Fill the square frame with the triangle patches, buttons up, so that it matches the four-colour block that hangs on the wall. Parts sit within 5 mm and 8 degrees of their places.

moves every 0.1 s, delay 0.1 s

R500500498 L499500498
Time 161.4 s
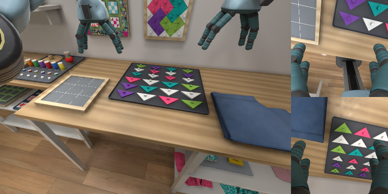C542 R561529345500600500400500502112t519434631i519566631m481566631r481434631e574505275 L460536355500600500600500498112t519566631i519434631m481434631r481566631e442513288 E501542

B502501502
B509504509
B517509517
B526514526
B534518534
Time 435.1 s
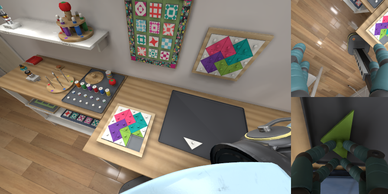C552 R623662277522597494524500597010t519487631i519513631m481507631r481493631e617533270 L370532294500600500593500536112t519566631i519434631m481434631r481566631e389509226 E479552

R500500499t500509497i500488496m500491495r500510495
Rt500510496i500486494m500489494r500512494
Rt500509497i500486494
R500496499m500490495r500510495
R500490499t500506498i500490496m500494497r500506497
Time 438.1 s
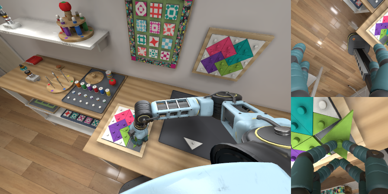C552 R484651299483598486559499419007t519489631i519512631m481506630r481494630e570591308 L370533293500600500593500535112t519566631i519434631m481434631r481566631e389509226 E479552

R484519504
R495518502501507501500
R500513501
Rt500507497i500488495m500492496r500508496
Rt500504498i500492497m500496498r500504498
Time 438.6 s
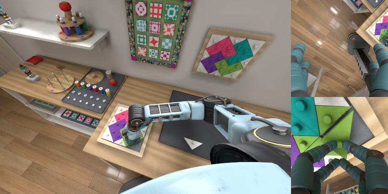C552 R479656300480597489548500412007t519489631i519512631m481506630r481494630e566595306 L370532293500600500593500536112t519566631i519434631m481434631r481566631e389509226 E479552

Rt500503499i500493497m500497499r500503499
hold
Rt500504499
hold
hold
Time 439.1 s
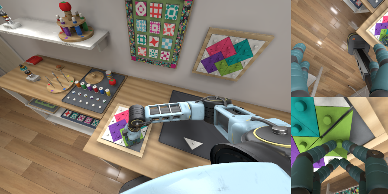C552 R479657300480597489548500412008t519488631i519512631m481507630r481493630e567595306 L370532293500600500593500536112t519566631i519434631m481434631r481566631e389509226 E479552

R502499500
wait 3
R501501499501501501500
R501502499501502502500
R501504499501502502500
R502506499
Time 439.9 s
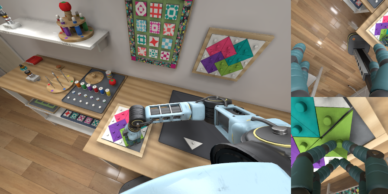C552 R480657300479597490547501412008t519488631i519512631m481507630r481493630e568595306 L370532293500600500593500536112t519566631i519434631m481434631r481566631e389509226 E479552

R501506500
R501505501t500504499i500495499m500497499r500503499
R501503501t500501500i500498500m500499500r500501500
R501502500t500499500i500501500m500501500r500499500
R501500500t500496500i500503500m500503500r500497500
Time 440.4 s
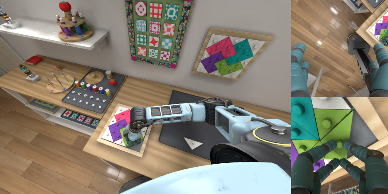C552 R480659300478597491546502411009t519488632i519513632m481507630r481493631e568595305 L370532293500600500593500536112t519566631i519434631m481434631r481566631e389509226 E479552

R501498499t500495500i500505500m500505500r500495500
R501497499t500493499i500507499m500510500r500490500
Rt500496499i500504499
Rr500493500
R501499500500499500500m500504500
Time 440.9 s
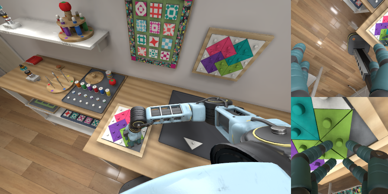C552 R480659300478597491546502411022t519481631i519519631m481516631r481484631e568595305 L370532293500600500593500536112t519566631i519434631m481434631r481566631e389509226 E479552

Rt500501500
hold
hold
R501493499
R502487499
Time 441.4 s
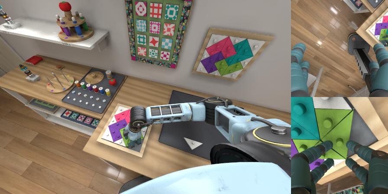C552 R480658301478597490547502412021t519482631i519519631m481519631r481481631e568595306 L370532293500600500593500536112t519566631i519434631m481434631r481566631e389509226 E479552

R509482499500501500500
R517482498500502499500
R531487498501503498500
R544493497501504498500e538484496
R556497497501504498500
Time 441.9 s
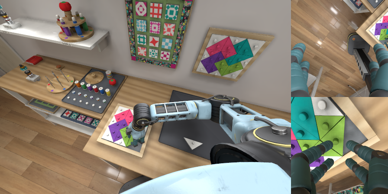C552 R488652300480598492545502411021t519482631i519519631m481519631r481481631e575592306 L370533293500600500593500536112t519566631i519434631m481434631r481566631e389509226 E479552

R564499496500505497500
R568500496500505497500
R570501496500505497500
R570501495501504497500
R570500496501504496500
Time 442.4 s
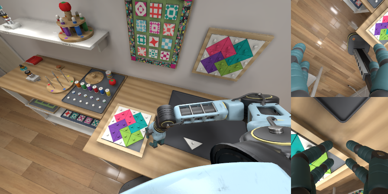C552 R514653299482598494538502408021t519482631i519519631m481519631r481481631e598580298 L370533293500600500593500536112t519566631i519434631m481434631r481566631e389509226 E479552

R570500495501504496500
R570500495500504496500
R570500495500505497500
R569500496500505497500
R565501496500505497500
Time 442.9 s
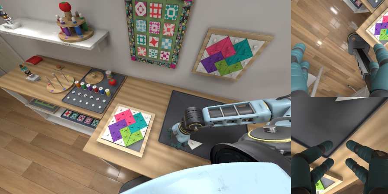C552 R542653297486599496532501405021t519482631i519519631m481519631r481481631e613559285 L370532293500600500593500536112t519566631i519434631m481434631r481566631e389509226 E479552

R558502496500504496500
R546506497501504497500
R534511498501503497500
R521512499
R511511499
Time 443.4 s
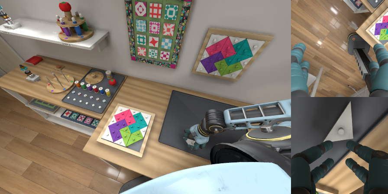C552 R560656297489599497528500404021t519482631i519519631m481519631r481481631e616547279 L370532294500600500593500536112t519566631i519434631m481434631r481566631e389509226 E479552

R504507499
hold
hold
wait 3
R499500499
hold
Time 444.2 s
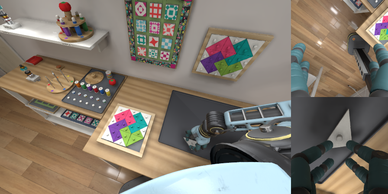C552 R560658297490599497528500404021t519482631i519519631m481519631r481481631e616548279 L370532293500600500593500536112t519566631i519434631m481434631r481566631e389509226 E479552

hold
hold
R500507499
R500513499
R500516499
R500513499t500504500i500496500m500496500r500504500
